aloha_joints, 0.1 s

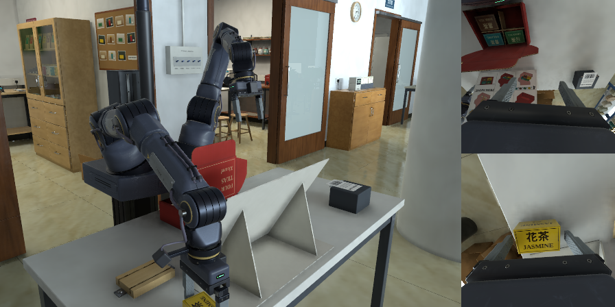R joints 13 74 -6 34 -15 67 -90, 662 -352 45, 0 0 -100, -99 17 0, 108. L joints -58 -9 -29 122 -30 64 29, 335 169 342, 25 -5 -97, 17 99 0, 88. Torso joints 580. Base. Camera 1118 -765 538, -66 71 -26, 73 68 1
[-1.006, -0.161, -0.515, 2.134, -0.520, 1.110, 0.504, 0.80, 0.232, 1.297, -0.113, 0.598, -0.254, 1.166, -1.568, 0.98, 0.580, 0.000, 0.000, 0.000]

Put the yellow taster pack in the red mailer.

[-1.006, -0.161, -0.515, 2.134, -0.520, 1.109, 0.504, 0.80, 0.233, 1.300, -0.113, 0.593, -0.254, 1.166, -1.569, 0.70, 0.580, 0.000, 0.000, 0.000]
